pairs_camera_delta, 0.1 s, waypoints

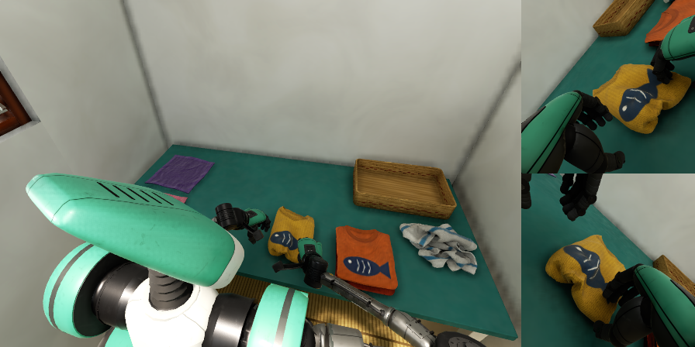R 145 292 916, 4 59 81, 5 -81 59, 36, tips 15 21 124, 21 72 125, 4 72 125, -12 73 121, -28 75 110. L -5 215 924, 8 74 67, -63 56 -54, 48, tips 15 -15 125, 21 -79 125, 4 -78 126, -13 -79 122, -28 -81 109. Base. Camera 1651, -4 -78 -62

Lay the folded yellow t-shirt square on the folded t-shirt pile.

R: position x=-1 y=+7 z=+6 rotation rx=-0.2 ry=-0.1 rz=-0.1 grip=+1 thumb thumb_x=+0 thumb_y=+0 thumb_z=+0 index index_x=+0 index_y=+0 index_z=+0 middle middle_x=+0 middle_y=+0 middle_z=+0 ring ring_x=+0 ring_y=+1 ring_z=+0 little little_x=+0 little_y=+0 little_z=+0 | L: position x=+1 y=-1 z=-1 grip=-1 thumb thumb_x=+0 thumb_y=+0 thumb_z=+0 index index_x=+0 index_y=+0 index_z=+0 ring ring_x=+0 ring_y=+0 ring_z=+0 little little_x=+0 little_y=+0 little_z=+0 | base forward=+0 left=-1 turn_left=+0.0
